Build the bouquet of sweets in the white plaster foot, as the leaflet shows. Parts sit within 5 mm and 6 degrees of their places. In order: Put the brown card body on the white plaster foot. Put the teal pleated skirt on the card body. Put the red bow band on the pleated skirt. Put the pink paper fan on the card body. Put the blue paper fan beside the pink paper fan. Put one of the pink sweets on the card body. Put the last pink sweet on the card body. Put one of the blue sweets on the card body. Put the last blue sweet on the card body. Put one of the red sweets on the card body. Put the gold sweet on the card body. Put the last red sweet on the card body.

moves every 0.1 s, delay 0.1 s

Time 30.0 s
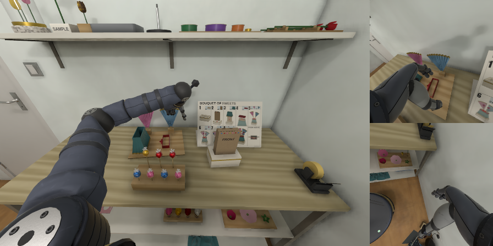C531 R617602233468591473570542558096t515488623i521606624m504606625r487607622l472604602e614565153 L492582405521594527574503432074t515498624i524409626m506409625r490460566l478461560e427556345 E534532

L452518503498482498500
L451517499497482499500
L452516495497482500500e479502488
L453515493497482500500e481501489
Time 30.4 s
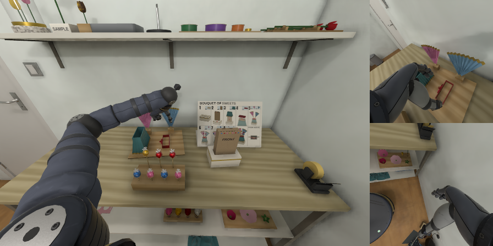C531 R617602233468591473570542558096t515488623i521606624m504606625r487607622l472604602e614565153 L471590407517594529589498454074t515498624i524409626m506409625r490460566l478461560e417560341 E534532

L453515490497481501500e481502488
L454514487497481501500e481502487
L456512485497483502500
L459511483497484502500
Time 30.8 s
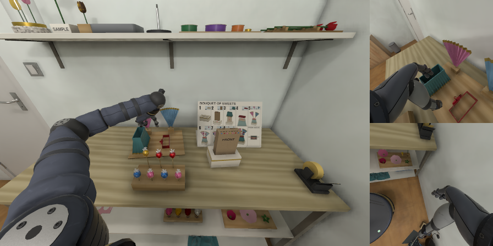C531 R617602233468591473570542558096t515488623i521606624m504606625r487607622l472604602e614565153 L450597403508595529598498481074t515498624i524409626m506409625r490460566l478461560e409561335 E534532

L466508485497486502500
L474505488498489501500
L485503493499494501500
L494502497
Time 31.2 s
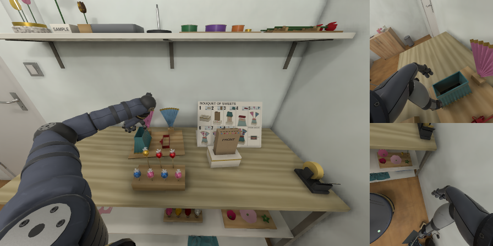C531 R617602233468591473570542558096t515488623i521606624m504606625r487607622l472604602e614565153 L435601397500596526600499501074t515498624i524409626m506409625r490460566l478461560e402561330 E534532

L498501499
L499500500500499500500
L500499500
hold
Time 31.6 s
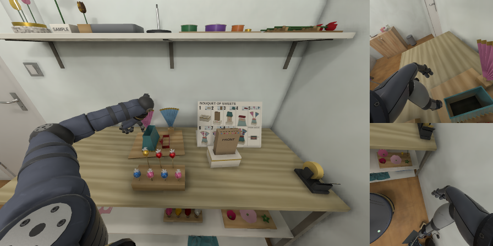C531 R617602233468591473570542558096t515488623i521606624m504606625r487607622l472604602e614565153 L433601396499597526600500503074t515498624i524409626m506409625r490460566l478461560e401561329 E534532

hold
L501500500
L503499500
Re501500500 L508499501500501500500e505495504
L514498503e508493507
